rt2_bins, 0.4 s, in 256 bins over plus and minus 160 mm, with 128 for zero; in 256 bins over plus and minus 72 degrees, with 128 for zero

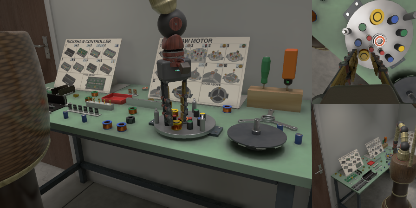R 57 -559 64, 0 -1 -100, 23 -97 1, 37. Base. Camera -678 -414 361, 94 -11 -32, -13 -99 -5

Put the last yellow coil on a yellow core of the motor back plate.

0 127 133 175 128 128 128 183 128 128 128
